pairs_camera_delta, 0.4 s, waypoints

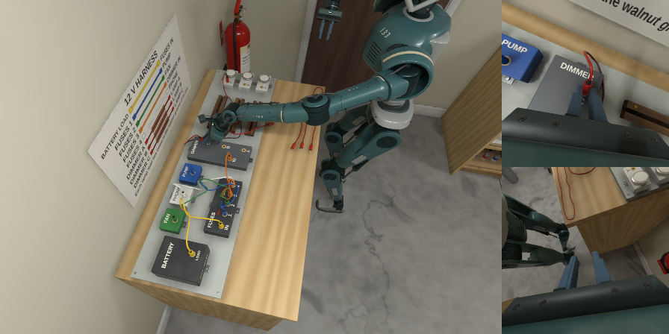R 362 -645 1433, -19 92 35, -95 -26 17, 26. L -189 -112 1198, -58 41 70, 4 -85 52, 13. Base. Camera 1019, 1 -53 -85

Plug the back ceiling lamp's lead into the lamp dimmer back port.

R: position x=-1 y=+1 z=+0 rotation rx=+0.0 ry=+0.1 rz=-0.1 | L: position x=+0 y=+2 z=+1 grip=-13
